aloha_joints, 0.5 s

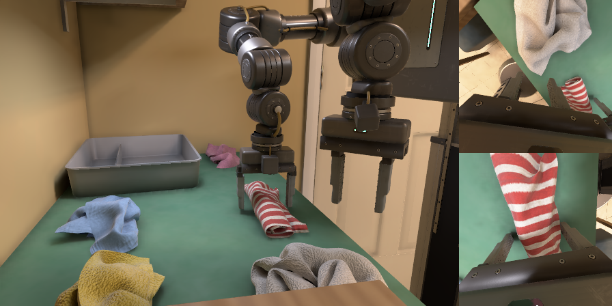R joints 88 -3 -115 97 -66 -5 104, 426 0 22, 0 0 -100, -100 8 0, 96. L joints 106 34 -122 141 -65 -8 56, 354 242 117, 0 0 -100, 71 -70 0, 51. Torso joints 715. Base. Camera 623 668 301, -17 -96 -24, -99 17 0
[1.845, 0.592, -2.127, 2.452, -1.136, -0.147, 0.986, 0.46, 1.536, -0.053, -2.000, 1.698, -1.150, -0.085, 1.820, 0.88, 0.715, 0.000, 0.000, 0.000]

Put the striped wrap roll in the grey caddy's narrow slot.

[1.855, 0.594, -2.125, 2.454, -1.136, -0.136, 0.986, 0.46, 1.537, -0.053, -1.999, 1.698, -1.152, -0.084, 1.819, 0.85, 0.711, 0.000, 0.000, 0.000]
